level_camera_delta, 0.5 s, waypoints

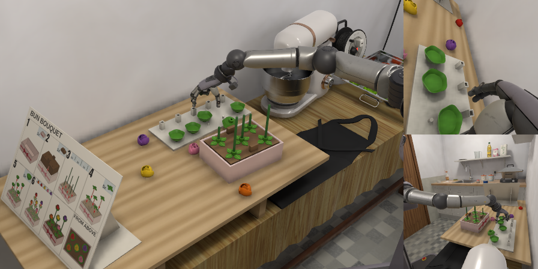R 37 957 1480, 0 100 0, -99 0 11, 72, tips 13 -3 104, 20 82 105, 6 81 106, -8 34 55. Base. Camera 1167, 1 59 80, 100 -2 0

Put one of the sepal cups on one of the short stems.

R490523509501493500499t500499500i500499500m500500500r500500500 B500500500
